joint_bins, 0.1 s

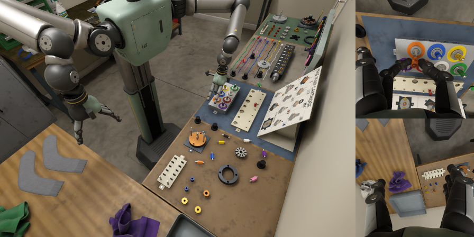R joints 17 131 -13 130 -68 34 36, 325 -456 1267, 0 0 -100, 0 100 0, 126, tips 0 -75 145, 23 74 147, 0 74 147, -23 74 147. L joints 85 53 -106 122 -72 -13 78, 405 229 990, 0 -4 -100, -18 98 -4, 11, tips 0 16 145, 23 -94 136, 0 -13 147, -23 -94 136. Torso joints 897. Base. Camera 822 -515 1789, -46 42 -78, 73 68 -6

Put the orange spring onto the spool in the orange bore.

128 128 128 128 128 128 128 255 128 128 128 128 128 128 128 128 128 128 128 128 126 129 127 128 131 124 126 0 128 128 128 128 128 128 128 128 128 128 128 128 128 128 128 128
